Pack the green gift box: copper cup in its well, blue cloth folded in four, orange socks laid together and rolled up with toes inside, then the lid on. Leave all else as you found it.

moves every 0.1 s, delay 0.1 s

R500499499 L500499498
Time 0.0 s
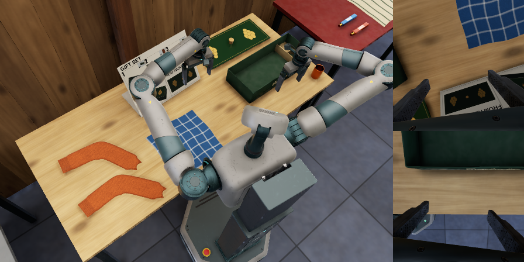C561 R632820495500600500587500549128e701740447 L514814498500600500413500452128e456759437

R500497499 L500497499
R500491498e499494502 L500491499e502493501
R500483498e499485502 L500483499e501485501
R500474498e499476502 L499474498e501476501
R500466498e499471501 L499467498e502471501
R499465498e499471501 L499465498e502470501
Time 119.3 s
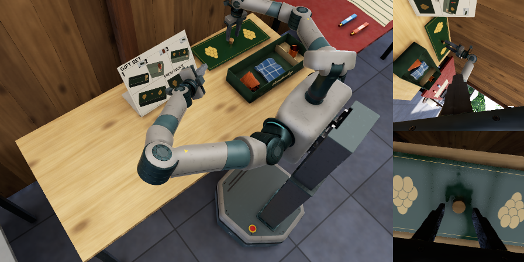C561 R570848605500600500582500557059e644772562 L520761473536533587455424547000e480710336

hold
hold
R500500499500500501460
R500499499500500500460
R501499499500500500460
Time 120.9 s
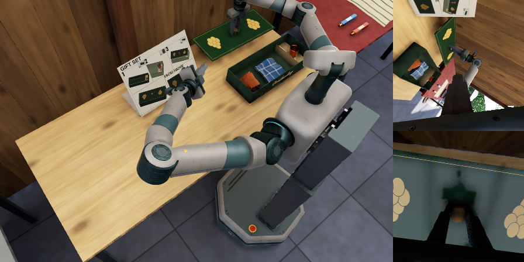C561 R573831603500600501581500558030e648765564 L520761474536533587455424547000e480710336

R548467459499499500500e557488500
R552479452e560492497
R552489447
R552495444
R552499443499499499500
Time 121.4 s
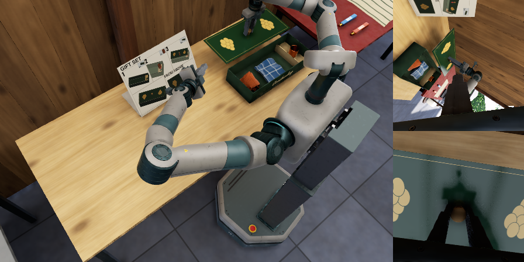C561 R591821587499600501581500559030e671760563 L520761474536533587455424547000e480710336

R552501443
R551501443
R551502443
R551505443498499500500
R549510446
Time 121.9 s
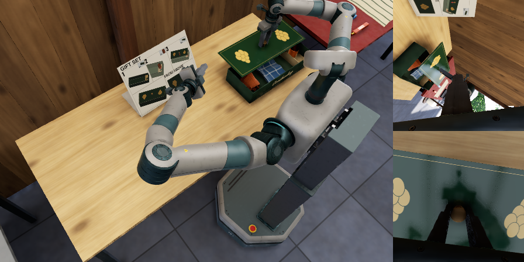C561 R610821565500600501580499560030e693759557 L520761474536533587455424547000e480710336

R539516456
R527519469499499499500
R515516482
hold
hold
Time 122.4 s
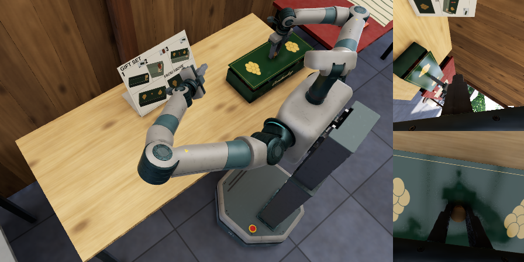C561 R622827551500600500579500561030e707758551 L520761474536533587455424547000e480710336

hold
hold
hold
R498499499502500503500
R495500500503500505500
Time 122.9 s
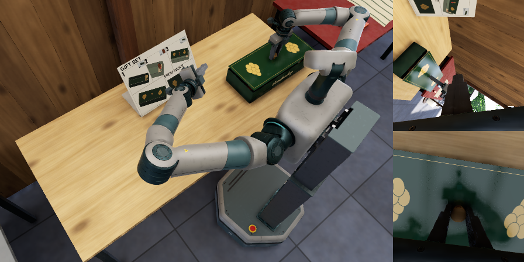C561 R623828551500600500579500561030e708758550 L520761474536533587455424547000e480710336

R495503500
R497505499
R500506499
R501505499
R504502499
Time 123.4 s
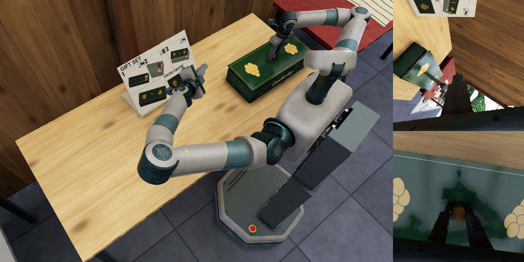C561 R621830551496600502579502561030e709759550 L520761474536533587455424547000e480710336

R506500498
R507499497
R507500497
R505502498
R503505499499500498500
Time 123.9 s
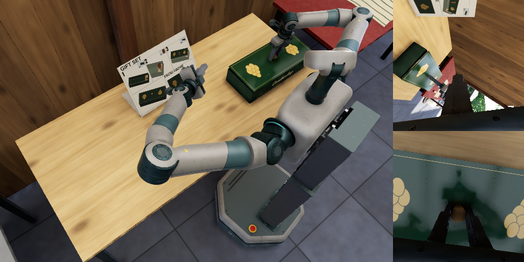C561 R623831550496600503579502561030e711758548 L520761474536533587455424547000e480710336

R501507499498500497500
R500508499498500497500
R500506499
R501503499499500499500
hold
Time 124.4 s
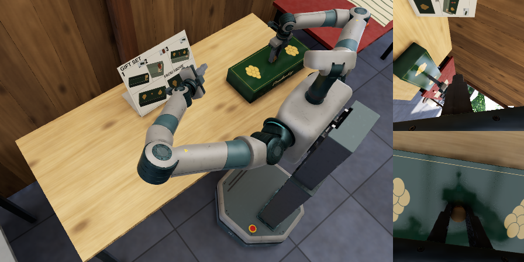C561 R624833550499600501579500561030e709759549 L520761474536533587455424547000e480710336

hold
hold
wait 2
R501501499500500500529
hold
hold
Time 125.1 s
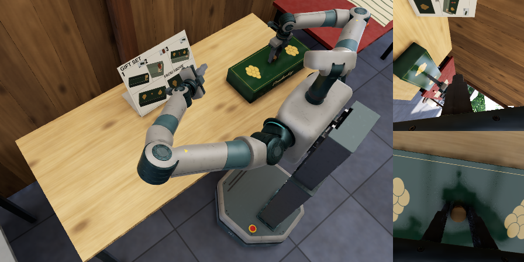C561 R624834550499600500579500561056e709759549 L520761474536533587455424547000e480710336

R500499499
R500492499
R500479499
R502462497
R505445495
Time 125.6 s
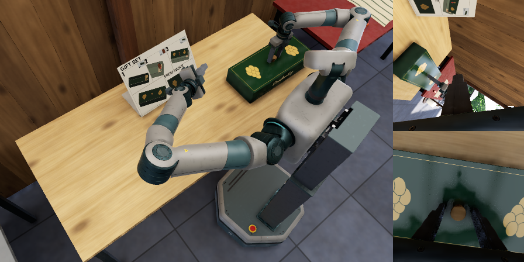C561 R624831550499600500579500561059e709759549 L520761474536533587455424547000e480710336

R512436488
R522434480
R532439471
R541447463
R542457462
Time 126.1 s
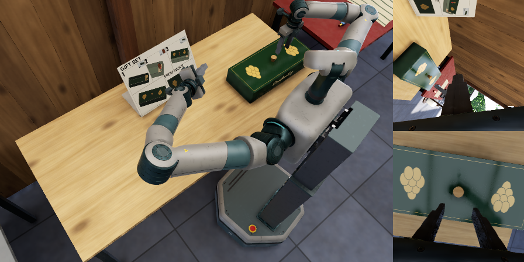C561 R630807544499600501579500561059e714753547 L520761474536533587455424547000e480710336

R537468466
R526479475
R515488486
hold
R503498497
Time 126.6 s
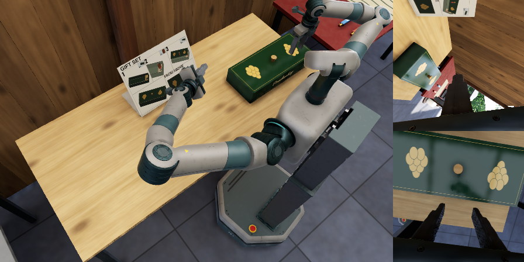C561 R641796534499600501579500561059e724749539 L520761473536533587455424547000e480710336

hold
hold
L501499498500500500540
L501499498500500500540
L500499499500500500540
L500499499500500500530
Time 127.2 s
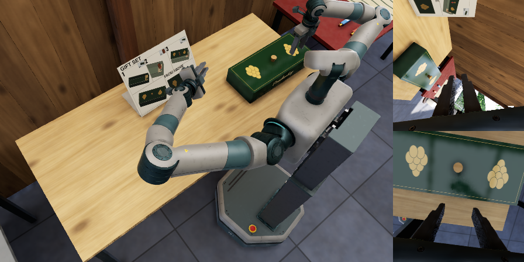C561 R642796533499600500579500561059e725749539 L520761474536533587455424547030e480710336

hold
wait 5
L500499498
hold
hold
L500500498
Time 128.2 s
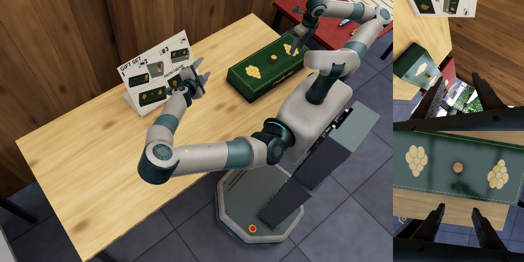C561 R642796533499600500579500561059e724749539 L520761473536533587455424548060e480710336

hold
hold
hold
hold
hold
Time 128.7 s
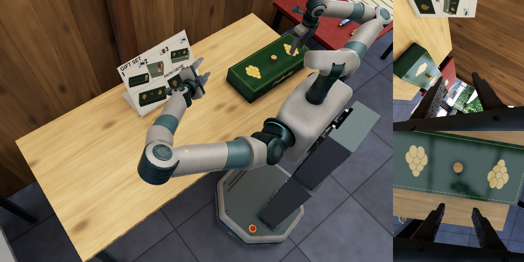C561 R642796533499600500579500561059e724749539 L520761473536533587455424548060e480710336

hold
hold
hold
hold
hold
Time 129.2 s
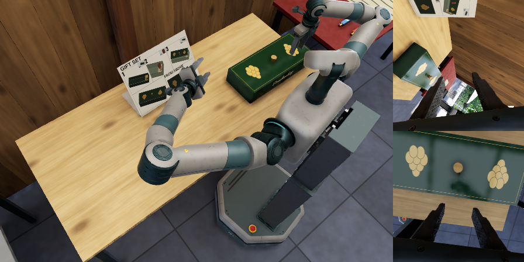C561 R642796533499600500579500561059e724749539 L520761473536533587455424548060e480710336

done
